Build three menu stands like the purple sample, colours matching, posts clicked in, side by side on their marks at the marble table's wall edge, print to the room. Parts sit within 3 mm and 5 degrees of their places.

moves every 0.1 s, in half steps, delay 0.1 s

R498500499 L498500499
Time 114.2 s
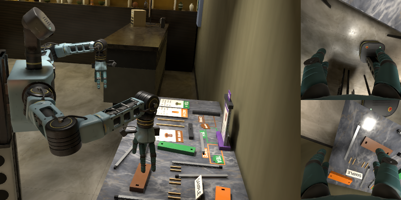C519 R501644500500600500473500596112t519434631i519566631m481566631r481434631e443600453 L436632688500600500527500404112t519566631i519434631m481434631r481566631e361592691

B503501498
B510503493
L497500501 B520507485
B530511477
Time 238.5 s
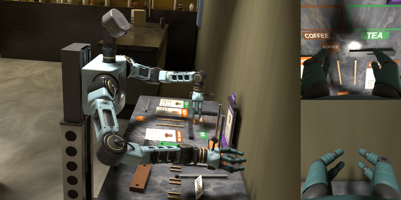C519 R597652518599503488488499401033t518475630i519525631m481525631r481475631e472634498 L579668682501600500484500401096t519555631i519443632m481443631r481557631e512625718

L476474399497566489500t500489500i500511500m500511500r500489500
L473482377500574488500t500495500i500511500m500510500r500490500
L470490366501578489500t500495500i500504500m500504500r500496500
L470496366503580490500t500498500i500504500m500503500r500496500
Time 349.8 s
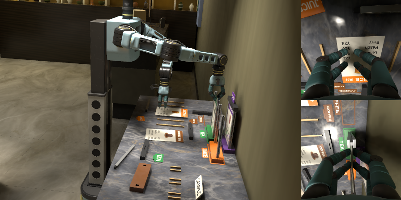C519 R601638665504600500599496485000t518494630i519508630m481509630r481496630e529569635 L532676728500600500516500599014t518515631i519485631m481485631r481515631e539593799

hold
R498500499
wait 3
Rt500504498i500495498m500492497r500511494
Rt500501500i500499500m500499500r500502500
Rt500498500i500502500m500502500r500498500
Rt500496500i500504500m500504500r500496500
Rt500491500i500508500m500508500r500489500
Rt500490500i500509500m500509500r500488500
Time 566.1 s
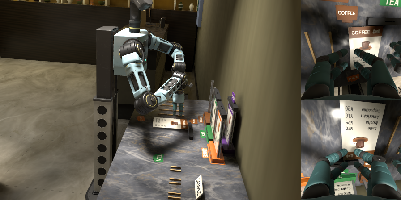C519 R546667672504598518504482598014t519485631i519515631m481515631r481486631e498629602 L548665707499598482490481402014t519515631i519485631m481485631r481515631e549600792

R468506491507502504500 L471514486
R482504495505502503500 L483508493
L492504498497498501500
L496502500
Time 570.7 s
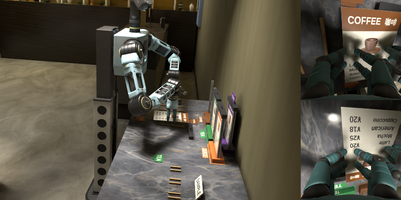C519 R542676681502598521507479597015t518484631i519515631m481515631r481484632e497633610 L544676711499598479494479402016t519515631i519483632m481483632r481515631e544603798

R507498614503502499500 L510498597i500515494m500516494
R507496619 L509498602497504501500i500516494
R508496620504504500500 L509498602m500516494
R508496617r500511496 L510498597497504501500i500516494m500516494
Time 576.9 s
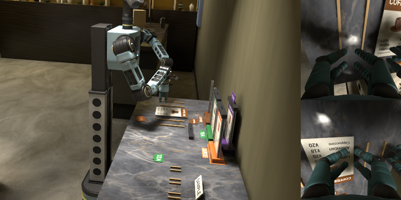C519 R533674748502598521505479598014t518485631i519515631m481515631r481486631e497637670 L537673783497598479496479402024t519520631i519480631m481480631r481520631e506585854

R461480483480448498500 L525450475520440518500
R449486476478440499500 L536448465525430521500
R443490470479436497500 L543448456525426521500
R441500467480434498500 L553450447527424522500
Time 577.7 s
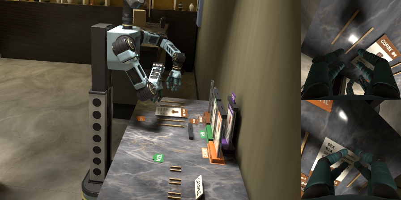C519 R519672740499600502447498585014t518485631i519515631m481515631r481486631e503634666 L552659769484599498566509426030t519523631i519477631m481477631r481523631e530588837

R489508487497476498500 L581476397528424516500
R492504493498486499500 L583484386525424516500
L580492382523426515500
R497500498 L570496392520434514500
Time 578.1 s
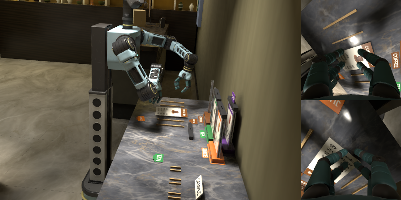C519 R517674738500600500438500578014t518485631i519515631m481515631r481486631e503633665 L565656752474596504588525460030t519523631i519477631m481477631r481523631e544590816

L554500411516446512500
L534500439511462509500
L521500463508474507500
L511500481505484503500
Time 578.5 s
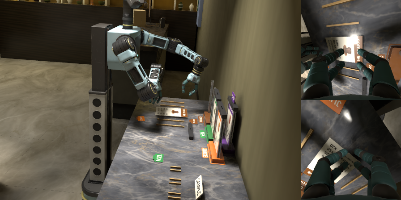C519 R517674738500600500438500578014t518485631i519515631m481515631r481486631e503633664 L572656740467594504593534486030t519523631i519477631m481477631r481523631e548592801

hold
hold
L501498498
hold
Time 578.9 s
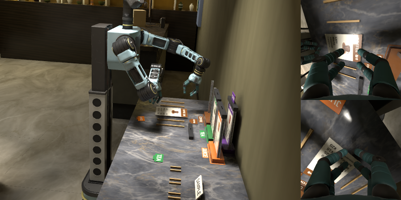C519 R517674738499600500438500578014t518485631i519515631m481515631r481486631e503633664 L573656739466594504593534490030t519523631i519477631m481477631r481523631e548592799

L498498499
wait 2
R497516496501498498500
R497534496501496498500
R497548494
R497554494501494498500
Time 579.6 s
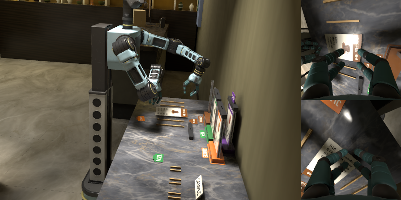C519 R517676738500600500437500578014t518485631i519515631m481515631r481486631e502634663 L573656739466594504593534490030t519523631i519477631m481477631r481523631e548592799

R497550494
R497542496
R497530498
R497520501500500500500
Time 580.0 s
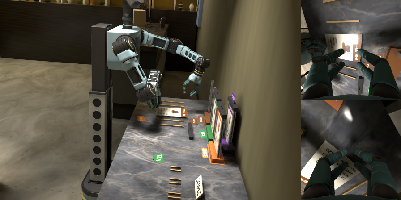C519 R517684737500600501435500576014t518485631i519515631m481515631r481486631e501634662 L573656739466594504593534490030t519523631i519477631m481477631r481523631e548592799

R496514500
R496510500
R496510500
R496512500
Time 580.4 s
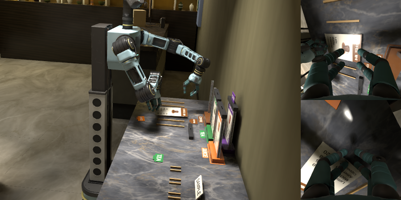C519 R517686737501600500435500576014t518485631i519515631m481515631r481485631e501635662 L573656739466594504593534490030t519523631i519477631m481477631r481523631e548592799

R496512500
R496512500r500499501
hold
Rr500497501
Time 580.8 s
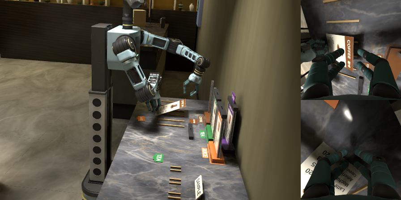C519 R516688737501600501435500576014t518485631i519515631m481515631r481487630e500635662 L573656739466594504593534490030t519523631i519477631m481477631r481523631e548592799

hold
Rr500495502
R498504499
Rr500494503
Rr500493503 L498502499
L498520499499498502500
Rr500492503 L498542499
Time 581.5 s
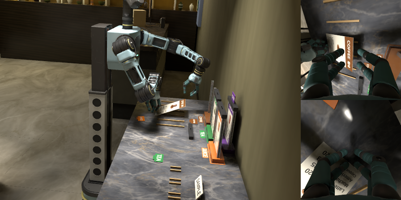C519 R516688737501600501435500576014t518485631i519515631m481515631r481488630e500635662 L573656739466594504593534490030t519523631i519477631m481477631r481523631e548592798

L498558499500498504500
Rr500491503 L498564499
L494552499
Rr500490503 L491536500
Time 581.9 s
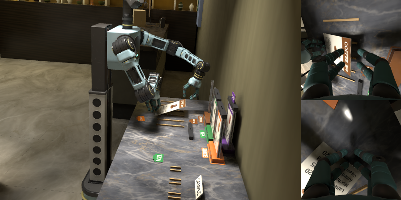C519 R516688737501600501435500576014t518485631i519515631m481515631r481487630e500635662 L573665739464593504593536490030t519523631i519477631m481477631r481523631e547596796

L488524500
L486516501
Rr500489504 L478514502
L471514502
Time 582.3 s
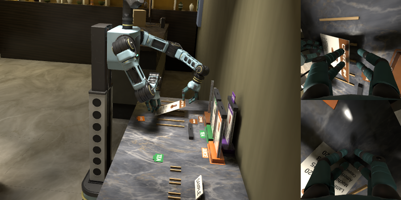C519 R516688737501600501435500576014t518485631i519515631m481515631r481487630e500635662 L571669739464593504593536490030t519523631i519477631m481477631r481523631e547598796

Rr500489504 L467514502
Rr500488504 L466514504
L474510501499500502500
hold
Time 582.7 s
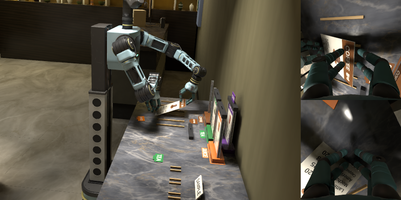C519 R516688737501600501435500576014t518485631i519515631m481515631r481487631e500635662 L567671740464593504593536490030t519523631i519477631m481477631r481523631e546599799

Rr500487504
Lt500495500i500505500m500505500r500495500
hold
Lt500495500i500505500m500505500r500495500
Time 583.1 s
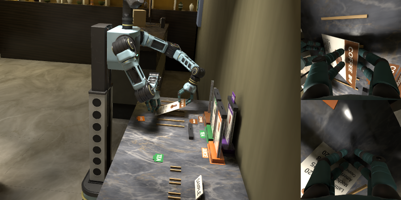C519 R516688737501600501435500576014t518485631i519515631m481515631r481486631e500635662 L565672740464593503593537490026t519521631i519479631m481479631r481521631e546599799

Rr500486504 Lt500495500i500505500m500505500r500495500
Rr500486503 Lt500495500i500505500m500505500r500495500
Lt500495500i500505500m500505500r500495500
Lt499500500i500505500m500505500r500495500
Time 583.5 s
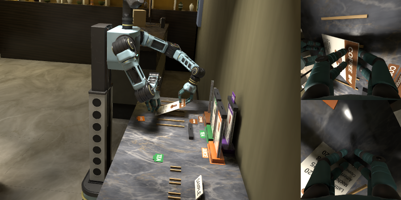C519 R516688737501600501435500576014t518485631i519515631m481515631r481486631e500635662 L566672740463593503593537490014t519515631i519485631m481485631r481515631e546599799

Rr500485504 Lt500501500i500505500m500505500r500495500
Li500501500m500503500r500500499
Lt500494498i500506497m500506497r500493497
Lt500490496i500512494m500511494r500487494
Lt500488495i500516492m500516492r500482492
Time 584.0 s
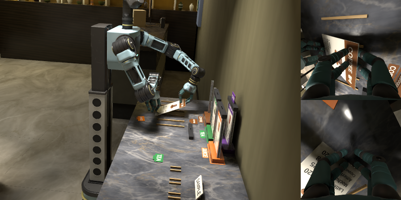C519 R516688737501600501435500576014t518485631i519515631m481515631r481486631e500635662 L565672740463593503592537490009t519514631i519488631m481488631r481513631e546599799

Rr500485504 Lt500490496r500484493
L500500500
Lt500492497r500486494
Li500514494
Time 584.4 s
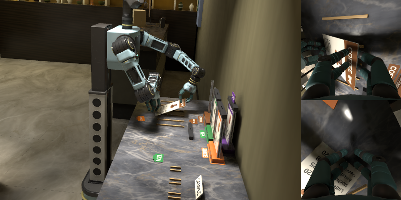C519 R516688737501600501435500576014t518485631i519515631m481515631r481485631e500635662 L565672740462593503592538490006t518511630i519489630m481489630r481511630e546599799

Rr500485503
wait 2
R500494496
R501478498r500485504 L498498499500500496500
R502462513 L493484501499500486500
R503450531 L486466501498500476500
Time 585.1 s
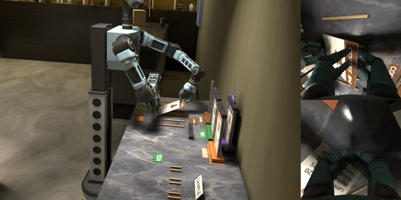C519 R516686737501600501435500576014t518485631i519515631m481515631r481477633e501635662 L565672740462593503592538490006t518511630i519489630m481489630r481511630e546599800

R500444548r500504499 L478452502498500467500
R501444551r500511497 L476444502497500464500
R501458539r500512497 L473444503496500463500
Rr500509498 L474442501496500463500
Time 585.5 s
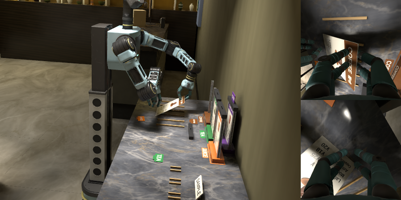C519 R517678744500600500435500576014t518485631i519515631m481515631r481478633e504634670 L563665740477597502597523490005t518511630i519489630m481489630r481510630e546594808

L474444501497502464500
L478440499497500464500i500515493m500515493
L482432499499500474500
L488420498
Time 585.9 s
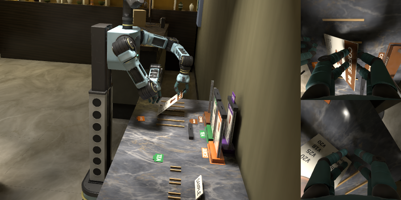C519 R517676746500600500435500576014t518485631i519515631m481515631r481485632e504633671 L560656740495600501599505489005t518510630i519489630m481489630r481510630e545590814

L492412498
L493408496i500512495r500489496
L492406498
L494412499
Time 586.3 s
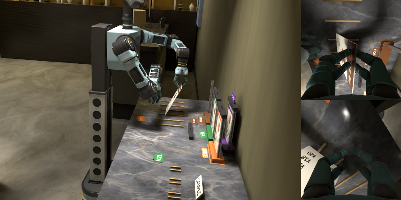C519 R517676746500600500435500576014t518485631i519515631m481515631r481485632e504633671 L559643740499600500599500490000t518509629i519494629m481492629r481507629e545584815

L494434499
L497462498e503478499
hold
hold
